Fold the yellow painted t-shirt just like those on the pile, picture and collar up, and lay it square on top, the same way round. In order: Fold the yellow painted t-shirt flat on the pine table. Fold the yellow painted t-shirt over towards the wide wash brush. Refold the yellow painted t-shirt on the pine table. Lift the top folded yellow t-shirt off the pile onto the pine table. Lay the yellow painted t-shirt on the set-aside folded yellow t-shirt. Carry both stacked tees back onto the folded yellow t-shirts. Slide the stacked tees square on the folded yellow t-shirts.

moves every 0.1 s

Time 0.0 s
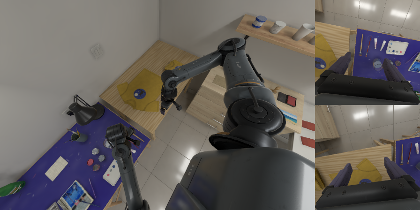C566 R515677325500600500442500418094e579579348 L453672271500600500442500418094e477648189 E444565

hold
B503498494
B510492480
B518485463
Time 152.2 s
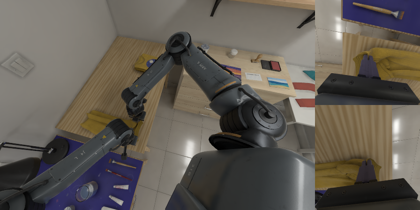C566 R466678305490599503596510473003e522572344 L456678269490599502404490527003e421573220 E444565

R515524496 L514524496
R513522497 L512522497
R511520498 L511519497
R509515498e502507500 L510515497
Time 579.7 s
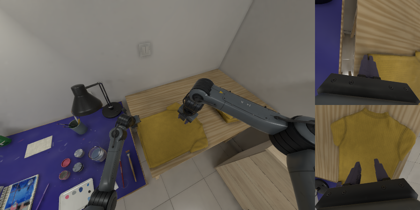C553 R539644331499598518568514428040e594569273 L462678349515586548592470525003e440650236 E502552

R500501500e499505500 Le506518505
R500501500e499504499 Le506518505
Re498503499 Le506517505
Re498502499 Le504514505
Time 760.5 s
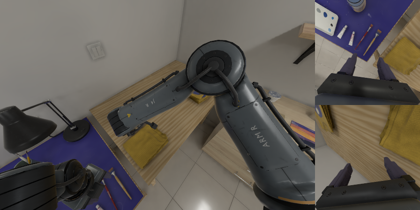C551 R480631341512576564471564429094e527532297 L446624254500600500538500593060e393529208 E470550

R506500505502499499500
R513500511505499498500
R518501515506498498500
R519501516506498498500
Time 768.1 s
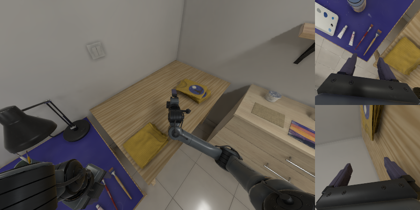C551 R527633380509526596498597474094e584641279 L446624254500600500538500593060e393529208 E470550

R504501502501502500500
R509503504501504500500
R511504505502506500500
R512504506503506500500
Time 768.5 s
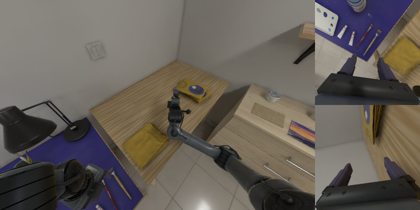C551 R531634381515523596496597477094e583641279 L446624254500600500538500593060e393529208 E470550

R513505507502506500500
R515506507502507499500
R514505507503508499500e488504498
R514505507503508500500e483507493
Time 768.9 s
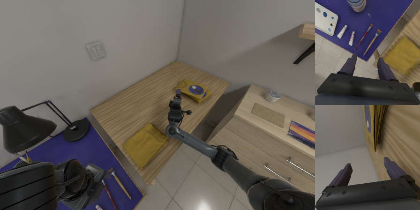C551 R538636385526519595495598481094e580642279 L446624254500600500538500593060e393529208 E470550

R514506507503508500500e482508492
R515507508503508499500e481507492
R515507508502508499500e480506493
R514507508502508499500e481505494
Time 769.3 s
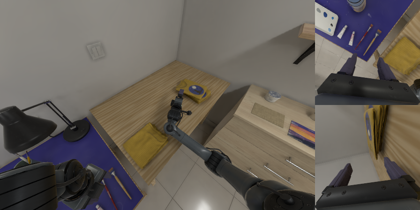C551 R544639388536516592494599485094e572645275 L446624254500600500538500593060e393529209 E470550

R513507508503507499500e481504495
R512507508503506499500e483503496
R511507507502506499500e486500500
R511507507502506499500
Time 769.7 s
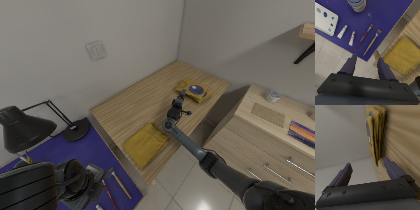C551 R550643391546512588494599490094e564646274 L446624254500600500538500593060e393529208 E470550

R510506508502506499500
R509507507502506499500
R508506506501505499500
R508506505501505499500
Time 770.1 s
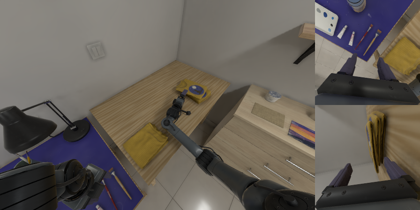C551 R554646394554509584495600493094e560644277 L446624254500600500538500593060e393529208 E470550

R507505505502504499500
R506504505501503500500
R503503502500502500500
hold
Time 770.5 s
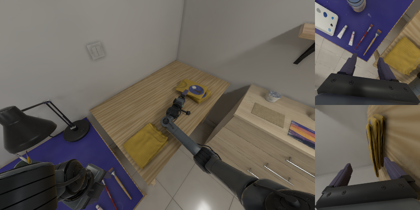C551 R556647396557507582496600494094e558643279 L446624254500600500538500593060e393529208 E470550

R500500500
hold
hold
hold
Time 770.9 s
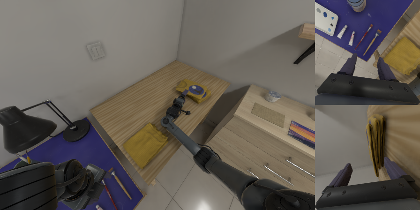C551 R556647396557507582496600494094e558643279 L446624254500600500538500593060e393529208 E470550

R501501503
R502501507
R502500511
R502499512
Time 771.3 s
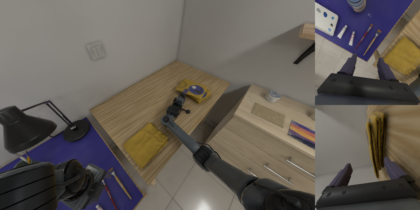C551 R557647399557507582496600494094e557642281 L446624254500600500538500593060e393529208 E470550

R502499512
R503500511
R503500511
R504500511
